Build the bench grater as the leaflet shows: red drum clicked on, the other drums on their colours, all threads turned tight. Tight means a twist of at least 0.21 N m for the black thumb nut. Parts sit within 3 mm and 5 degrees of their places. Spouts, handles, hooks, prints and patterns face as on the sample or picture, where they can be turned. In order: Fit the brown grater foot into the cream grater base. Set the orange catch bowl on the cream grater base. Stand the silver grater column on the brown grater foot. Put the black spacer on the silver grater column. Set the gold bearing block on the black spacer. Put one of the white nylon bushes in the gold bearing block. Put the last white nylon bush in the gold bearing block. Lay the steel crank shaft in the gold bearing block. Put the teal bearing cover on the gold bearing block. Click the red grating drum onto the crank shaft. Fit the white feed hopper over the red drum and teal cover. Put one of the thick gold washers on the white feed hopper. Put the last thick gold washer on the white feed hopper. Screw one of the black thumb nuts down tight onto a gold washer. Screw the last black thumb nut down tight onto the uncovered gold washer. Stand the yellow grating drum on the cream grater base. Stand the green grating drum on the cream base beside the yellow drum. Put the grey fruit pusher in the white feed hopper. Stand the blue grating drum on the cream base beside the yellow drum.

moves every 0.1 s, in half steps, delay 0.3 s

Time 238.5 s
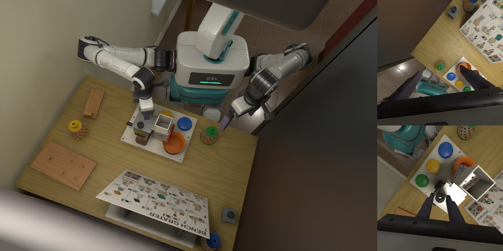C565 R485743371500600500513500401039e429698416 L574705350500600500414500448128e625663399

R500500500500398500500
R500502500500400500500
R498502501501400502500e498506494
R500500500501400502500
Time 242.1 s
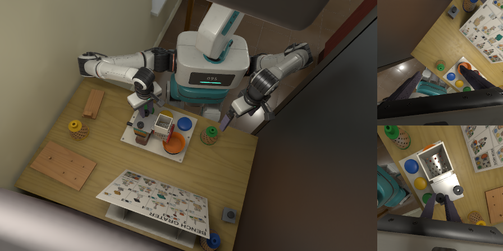C565 R485742372500600500422500437028e428710406 L574705350500600500414500448128e625663399

R499500498498544501500
R499500498498586501500
R499500498500602500500e500490507
R499500498500598500500
R499500498500574500500
R499500498500548500500
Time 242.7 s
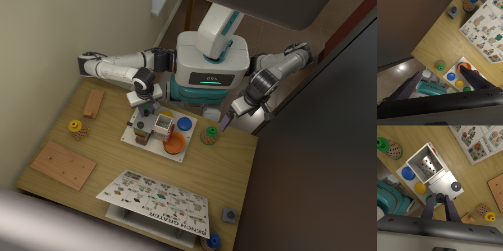C565 R485743372500600500406500465028e428709406 L574705350500600500414500448128e625663399

R499500498500538500500
R499500498500536500500e499494506
R499500498500534500500
R499500498500538500500
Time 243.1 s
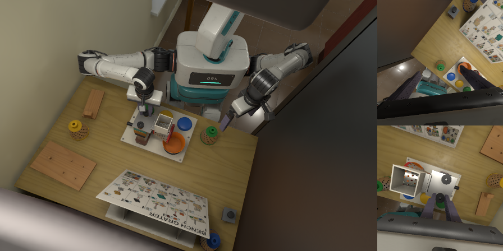C565 R485743372500600500402500520028e428708408 L574705350500600500414500448128e625663399

R499500498500564500500
R499500498500590500500e499492508
R499502498500600500500
R499502498500602500500
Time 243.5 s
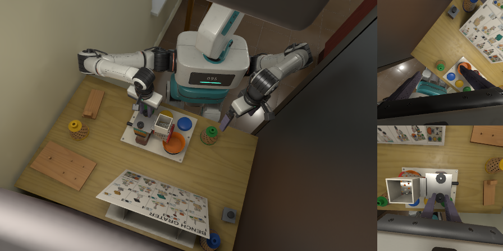C565 R485743372500600500411500546028e428707408 L574705350500600500414500448128e625663399

R499500498498602501500
R497500500498598501500e500490510
R497500500498574501500
R497500500498548501500
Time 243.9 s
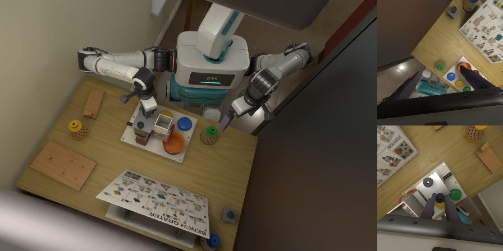C565 R485743372500600500464500593028e428706409 L574705350500600500414500448128e625663399

R499500498498538501500
R499500498498534501500
R499500498498534501500
R497500500498538501500
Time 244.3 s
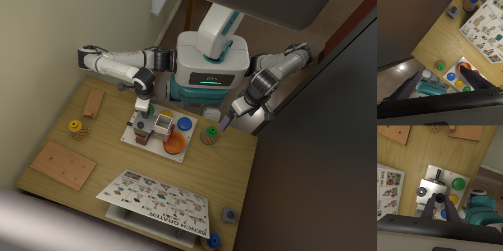C565 R485743372500600500519500598028e428705411 L574705350500600500414500448128e625663399

R497500500500562500500e499494508
R497500500498588501500
R499500498498600501500
R498500497498598501500e502488509
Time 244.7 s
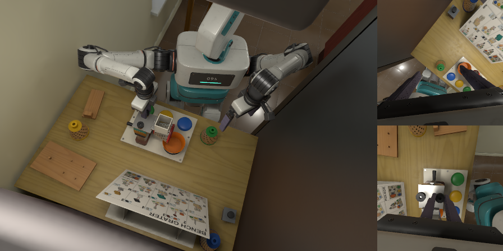C565 R485743372500600500545500589028e428704411 L574705350500600500414500448128e625663399

R496500498498574501500
R496500498498548501500
R497500500498536501500
R499500498498534501500
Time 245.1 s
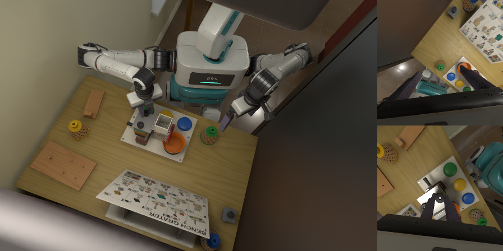C565 R485743372500600500592500539028e428702413 L574705350500600500414500448128e625663399

R498500497498534501500
R496500498498538501500
R496500498498562501500
R496500498498588501500e502488509
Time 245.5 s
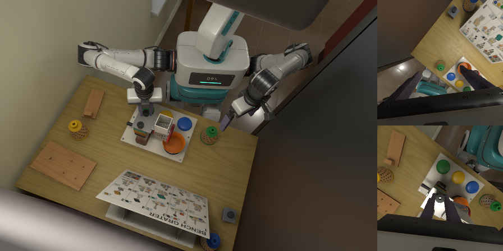C565 R485743372500600500600500508028e428702413 L574705350500600500414500448128e625663399

R496500498500600500500
R496500498501602502500
R496500498501602502500e504486509
R498500497500604500510
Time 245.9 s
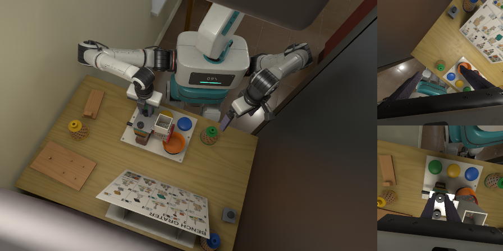C565 R485743372500600499592500462028e428701414 L574705350500600500414500448128e625663399

R496500498500604500500
R496500498500588500500
R496500498500516500500e501496502
R500500500500444500500
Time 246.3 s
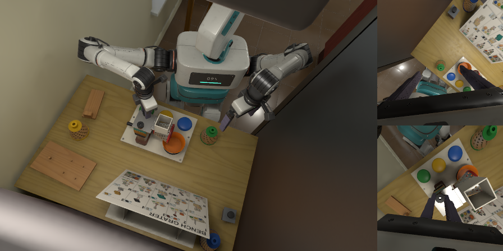C565 R485743372500600499539499408028e429698416 L574705350500600500414500448128e625663399

R503500500500434500500
R500502500500452500500
R500500500500464500500
R500500500500468500500
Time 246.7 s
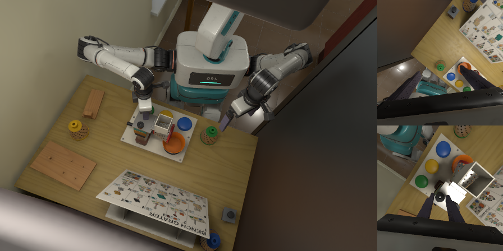C565 R485743371500600499524499403038e429698416 L574705350500600500414500448128e625663399

R500500500500468500500
R500500500500466500500e501498502
R500500500500466500500
R500500500500468500500
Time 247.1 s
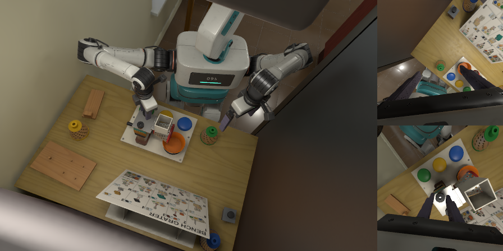C565 R485743371500600499553500415038e428699415 L574705350500600500414500448128e625663399

R500500500500468500500
R500500500500468500500
R500500500500466500500
R500500500500462500500
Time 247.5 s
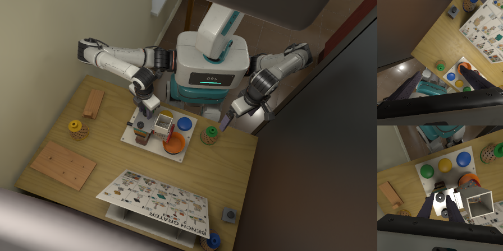C565 R485743371500600499573500432038e428700415 L574705350500600500414500448128e625663399

R500500500500440500500
R500500500500414500500e500502497
R500500500501402502500
R500500500500398500500
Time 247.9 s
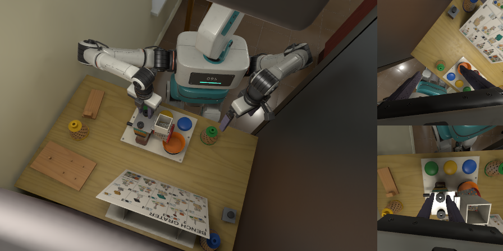C565 R485743371500600500589500454038e428701414 L574705350500600500414500448128e625663399

R500500500500398500500
R500500500500400500500e499506496
R500500500500400500500
R500500500500400500500
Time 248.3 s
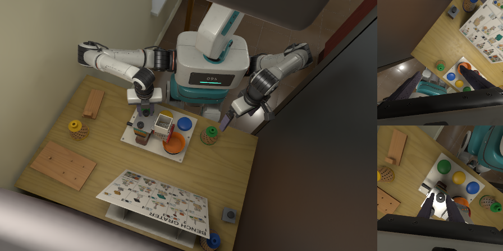C565 R485743371500600500597500522038e428702413 L574705350500600500414500448128e625663399

R500500500500400500500
R500500500500398500500e499504496
R500500500500398500500
R500500500500400500500
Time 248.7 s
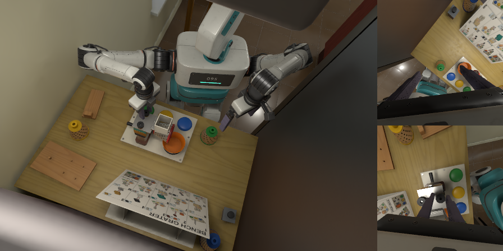C565 R485743371500600499555501584038e428704411 L574705350500600500414500448128e625663399

R500500500501400502500
R500500500501400502500e501504494
R500500500500400500500
R500500500500398500500
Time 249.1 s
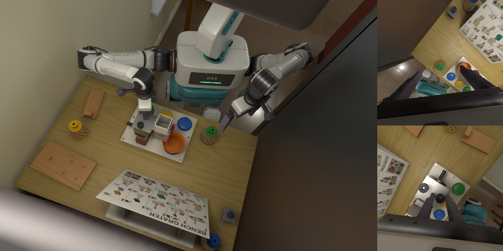C565 R485743371500600499481501598038e428706410 L574705350500600500414500448128e625663399

R500500500500398500500e501506494
R500500500501400502500
R500500500501400502500
R500500500500400500500e500504497
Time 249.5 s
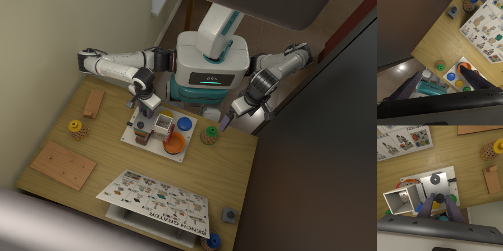C565 R485743371500600499418500557038e428708408 L574705350500600500414500448128e625663399

R500500500500400500500
R500500500500404500483
R500500500500436500500
R500500500500470500500
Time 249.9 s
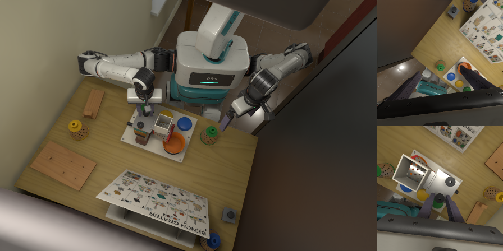C565 R485743371500600500401500484038e428709407 L574705350500600500414500448128e625663399

hold
hold
hold
hold
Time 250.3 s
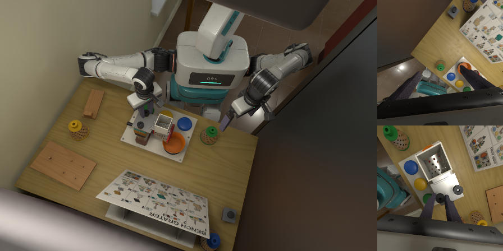C565 R485743372500600500421500438029e428710406 L574705350500600500414500448128e625663399

R496500498500544503500
R496500498500586503500e499488508
R496500498500602500500
R496500498500604500500
R497500500501604502500
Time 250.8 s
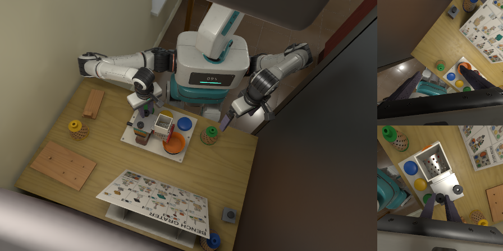C565 R485743371500600500414500448029e428710406 L574705350500600500414500448128e625663399

R497500500500606500500e500488510
R497500500500606500500
R497500500500604500500
R497500500500604500500
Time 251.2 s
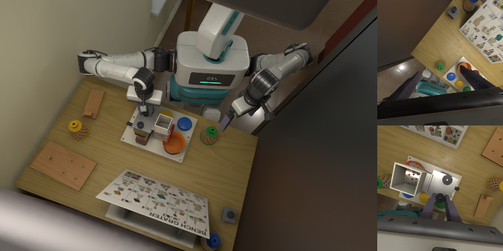C565 R485743371500600499402500522029e428708408 L574705350500600500414500448128e625663399

R497500500500604500500e500490507
R497500500500604500500
R497500500500606500500
R496500498500606500500e502490509
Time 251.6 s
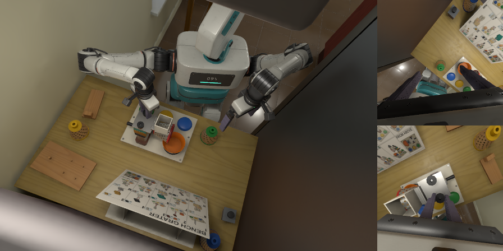C565 R485743372500600499446500584029e428707409 L574705350500600500414500448128e625663399

R498500497500604500500
R498500497500604500500
R498500497500604500500
R496500498500606500500e500490510
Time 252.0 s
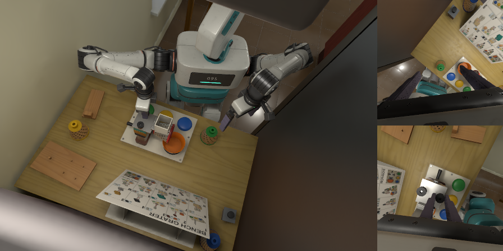C565 R485743372500600500521501598029e428705411 L574705350500600500414500448128e625663399

R496500498500606500500
R496500498500604500500
R496500498500604500500
R496500498500606500500e501488512
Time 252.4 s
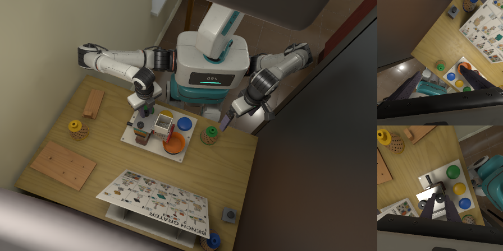C565 R485743372500600500583501555029e428703412 L574705350500600500414500448128e625663399

R496500498498606501500
R495500496498604501500
R495500496498604501500
R495500496498606501500e501488512
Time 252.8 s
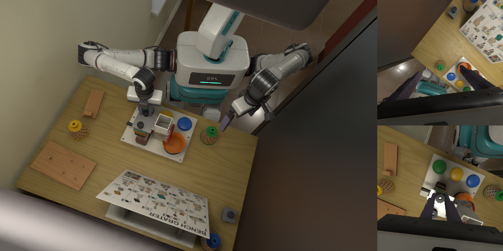C565 R485743372500600500598500481029e428701414 L574705350500600500414500448128e625663399

R495500496498606501510
R495500496498604501508
R495500496498590501500
R495500496498520501500e501494504
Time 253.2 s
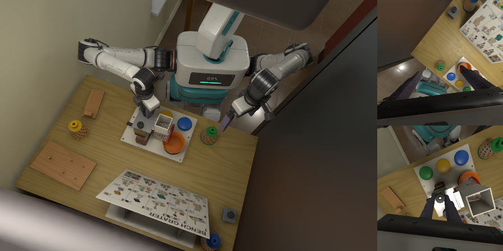C565 R485743372500600500556500417029e429699415 L574705350500600500414500448128e625663399

R496500498498442501500
R500500500500406500500
R501500502500400500500
R500500500500400500500e499506496
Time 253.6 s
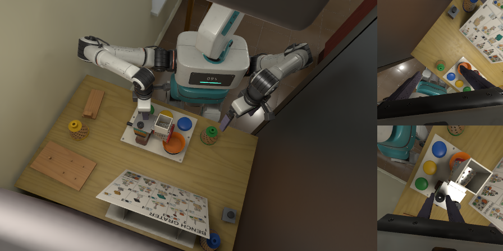C565 R485743371500600500509500400037e429698417 L574705350500600500414500448128e625663399

R500500500500400500500
R500500500500398500500
R500502500500398500500
R500500500500400500500e499506496
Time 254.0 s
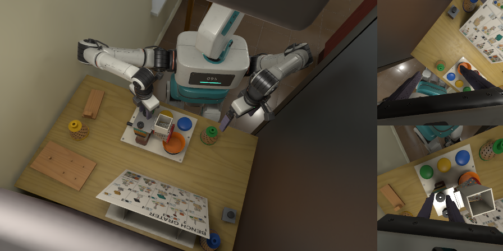C565 R485743371500600500574500432037e428700415 L574705350500600500414500448128e625663399

R500500500500400500500
R500500500500400500500
R500500500500400500500
R500500500500398500500e500502497
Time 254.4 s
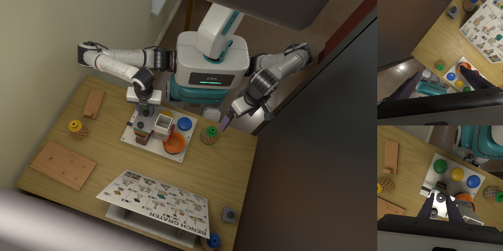C565 R485743371500600500600500503037e428702413 L574705350500600500414500448128e625663399

R498500501500398500500
R500500500500400500500
R500500500500400500500
R500500500500400500500
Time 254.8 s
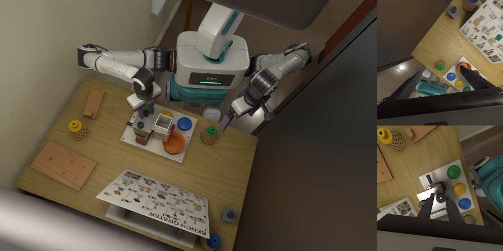C565 R485743371500600500570500572037e428704412 L574705350500600500414500448128e625663399

R500500500501400502500e499504496
R500500500501398502500
R500500500500398500500
R500500500500400500500e499506496
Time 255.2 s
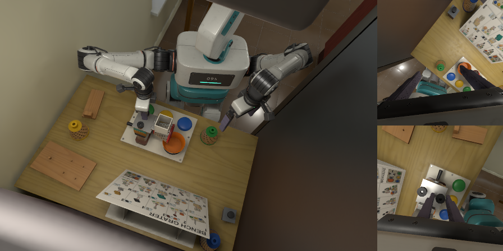C565 R485743371500600499500501600037e428706410 L574705350500600500414500448128e625663399

R500500500500400500500
R500500500500400500500
R500500500501400502500e501504494
R500500500501398502500
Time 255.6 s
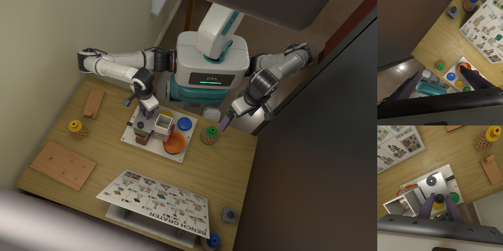C565 R485743371500600499430500572037e428707409 L574705350500600500414500448128e625663399

R500500500500398500500
R500500500500400500500
R500500500500406500483e500504497
R500500500500436500500
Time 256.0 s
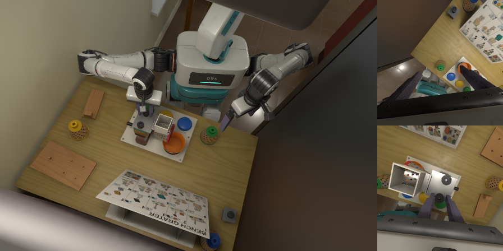C565 R485743371499600500400499503037e428708408 L574705350500600500414500448128e625663399

R500500500500470500500
R500500500500490500500
hold
hold
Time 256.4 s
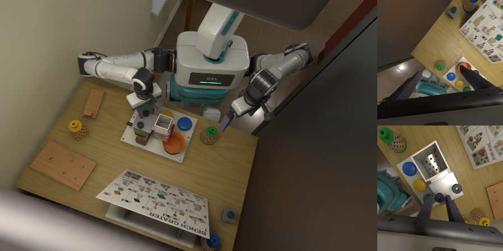C565 R485743371500600499419500442037e428710407 L574705350500600500414500448128e625663399

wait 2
R496500498500544503500
R496500498500588503500
R496500498498602501500e500490507
R495500496498604501500
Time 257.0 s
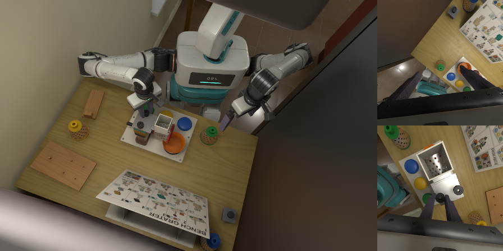C565 R485743372500600500422500438030e428710407 L574705350500600500414500448128e625663399

R495500496501606502500
R495500496501606502500e500488507
R495500496498604501500
R495500496498604501500
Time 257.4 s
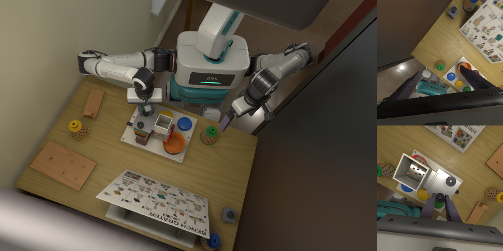C565 R485743372500600500400500503030e428709408 L574705350500600500414500448128e625663399

R495500496498606501500
R495500496500606503500e500488507
R495500496500604503500
R495500496500604503500
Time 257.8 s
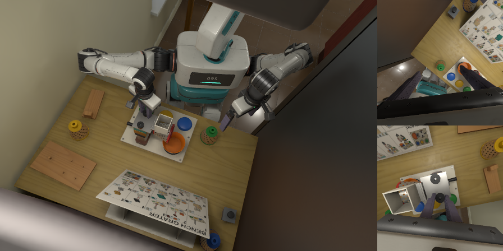C565 R485743372500600500431500572030e428707409 L574705350500600500414500448128e625663399

R493500498501606502500
R493500498501606502500e502488509
R493500498501604502500
R493500498500604500500
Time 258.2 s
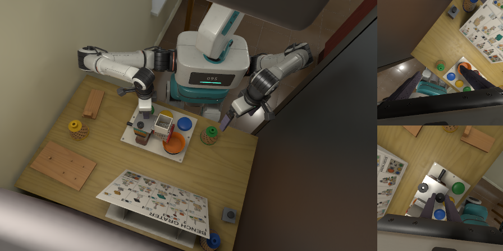C565 R485743372500600499501501600030e428705410 L574705350500600500414500448128e625663399

R493500498500606500500
R493500498500606500500e502488509
R496500498500604500500
R496500498500604500500
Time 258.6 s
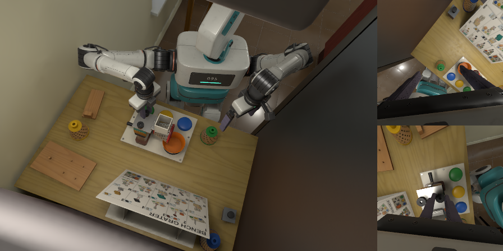C565 R485743371500600499571501570030e428704412 L574705350500600500414500448128e625663399

R496500498500606500500
R496500498500606500500e501488512
R496500498500604500500
R496500498500604500500
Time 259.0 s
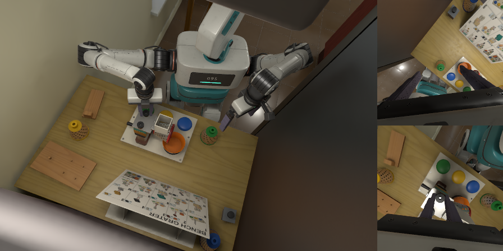C565 R485743371499600499600501500030e428702413 L574705350500600500414500448128e625663399

R496500498499604498500
R496500498499606498510e501490512
R496500498500606500508
R496500498498596501500
